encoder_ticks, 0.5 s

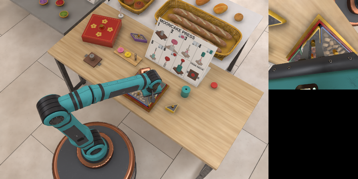R joints 47 -14 123 0 70 -78, 358 -321 64, 1 0 -100, -51 86 -1, 13. Base. Camera -411 -443 1536, 47 14 -87, 25 -97 -2
2588,1890,3451,2053,2844,1157,13,0,0,2048

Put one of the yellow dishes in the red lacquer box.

2588,1892,3457,2053,2836,1157,0,0,0,2048
